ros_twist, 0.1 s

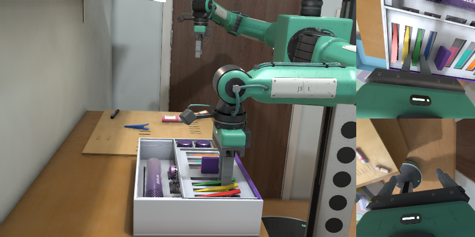R 458 -252 242, 0 0 -100, 0 -100 0, 110. L 320 716 90, -1 1 -100, 20 -98 -1, 23. Base. Camera 338 1508 448, 11 -95 -28, -99 -12 5

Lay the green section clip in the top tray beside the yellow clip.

right_twist: {linear: {x: 0.000, y: 0.000, z: 0.000}, angular: {x: 0.00, y: 0.00, z: 0.00}}
right_gripper: {position: 0.110}
left_twist: {linear: {x: 0.001, y: 0.001, z: 0.038}, angular: {x: 0.00, y: 0.00, z: 0.00}}
left_gripper: {position: 0.028}
cmd_vel: {linear: {x: 0.000, y: 0.000}, angular: {z: 0.00}}
